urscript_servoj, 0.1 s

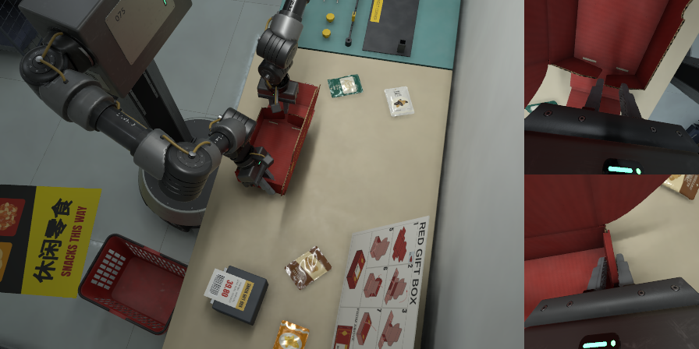R joints 81 11 -123 103 -65 -50 -8, 526 -138 34, 56 -8 -83, 15 -97 20, 19. L joints 89 11 -114 106 -67 -8 106, 438 90 81, 0 -1 -100, -98 -21 0, 29. Torso joints 814. Base. Camera 838 -539 1288, -26 31 -91, 88 47 -9
servoj([1.4152, 0.1974, -2.1395, 1.8044, -1.1414, -0.8679, -0.1374]) # right
rq_move(211) # right
servoj([1.5474, 0.1932, -1.9883, 1.8490, -1.1623, -0.1353, 1.8430]) # left
rq_move(188) # left
set_torso([0.814])
set_base([0.000, 0.000, 0.0000])

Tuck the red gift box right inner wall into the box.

servoj([1.3806, 0.1903, -2.1721, 1.7731, -1.0849, -0.9385, -0.1738]) # right
rq_move(186) # right
servoj([1.5384, 0.1878, -1.9955, 1.8360, -1.1597, -0.1366, 1.8326]) # left
rq_move(185) # left
set_torso([0.812])
